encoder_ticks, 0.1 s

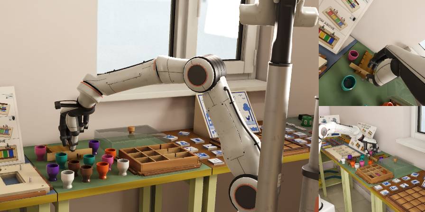R joints -10 23 86 -48 42 42, 791 67 842, 12 -6 -99, 94 -33 14, 26, tips 22 43 176, 33 90 178, 9 90 178, -14 57 94, -30 55 84. Torso joints 281. Base. Camera -564 1143 1382, 64 -74 -22, -75 -66 4
1929,2311,3026,1498,2528,2530,26,22,43,176,33,90,178,9,90,178,-14,57,94,-30,55,84,281,0,0,2048

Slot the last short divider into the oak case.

1930,2309,3030,1501,2521,2535,26,22,43,176,33,90,178,9,91,178,-14,57,94,-30,55,84,281,0,0,2048
